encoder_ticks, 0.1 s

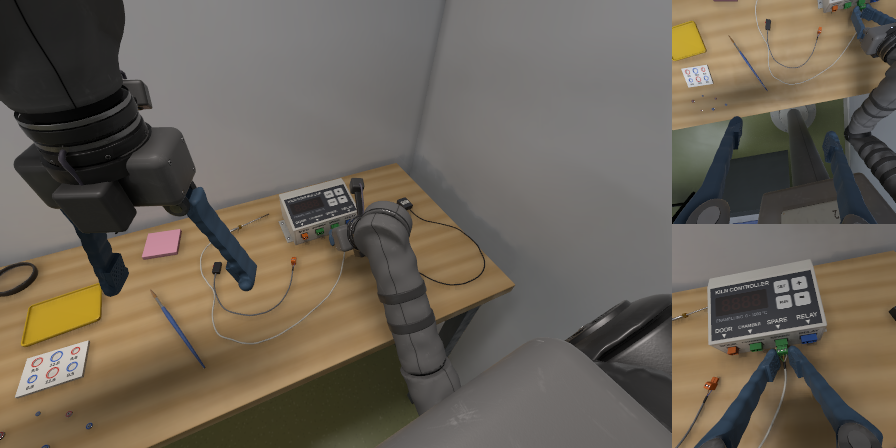R joints 4 1 5 129 35 -109 36, 529 -288 27, 69 -7 -72, -10 -100 0, 13. L joints 117 21 -85 117 -97 111 -145, 340 13 301, 0 0 -100, -44 -90 0, 124. Camera 90 -39 578, 61 -34 -71, -48 -88 0
2090,2061,2105,3520,2448,810,2457,13,3377,2292,1079,3379,940,3314,395,124

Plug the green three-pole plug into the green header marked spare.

2113,2067,2103,3488,2441,826,2454,0,3376,2292,1078,3376,940,3314,392,124
